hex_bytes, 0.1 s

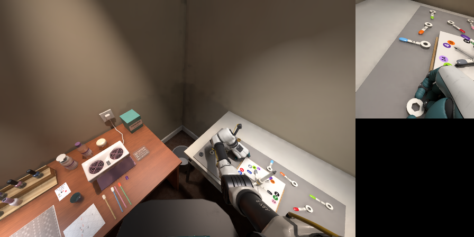R 421 730 396, 32 91 28, 65 0 -76, 15, tips 17 25 107, 17 66 108, 7 43 74, -10 40 66, -21 39 59. Base. Camera 1516, 0 72 70, 100 0 0

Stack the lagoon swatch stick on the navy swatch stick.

800800800800800800E2A80580F7FF8067F47FE8008007F38008007F38068017F2800800800
